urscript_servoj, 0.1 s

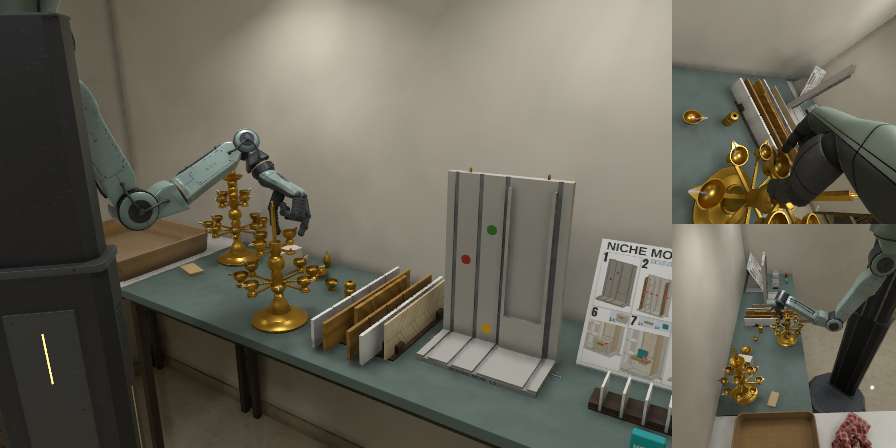R joints 60 15 102 -38 -98 35, 224 -504 1051, -24 8 -97, -38 -93 1, 30, tips 19 22 148, 20 90 150, 8 52 86, -13 50 75. Torso joints 827. Base. Camera -1175 -429 1484, 95 -14 -29, -15 -99 -3
servoj([1.0529, 0.2597, 1.7734, -0.6640, -1.7184, 0.6128])
rq_move(189)
set_thumb([0.019, 0.022, 0.148])
set_index([0.020, 0.090, 0.150])
set_middle([0.008, 0.052, 0.086])
set_ring([-0.013, 0.050, 0.075])
set_torso([0.827])
set_base([0.000, 0.000, 0.0000])

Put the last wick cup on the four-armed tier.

servoj([1.0530, 0.2760, 1.8055, -0.6691, -1.7564, 0.5824])
rq_move(182)
set_thumb([0.019, 0.020, 0.148])
set_index([0.019, 0.092, 0.149])
set_middle([0.008, 0.052, 0.089])
set_ring([-0.013, 0.049, 0.079])
set_base([0.000, 0.000, -0.0004])
